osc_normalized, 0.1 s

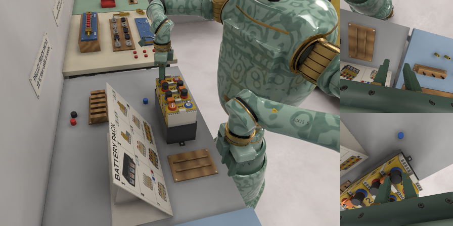R 351 -212 201, 0 0 -100, -50 -87 0, 25. L 364 301 216, 0 0 -100, 17 99 0, 32. Base. Camera 675 588 772, -30 -67 -68, -91 40 1

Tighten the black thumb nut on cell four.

[0.000, 0.000, 0.000, 0.005, -0.001, -0.354, 1.00, 0.000, 0.000, 0.000, 0.000, 0.000, 0.000, 0.42, 0.000, 0.000, 0.000]
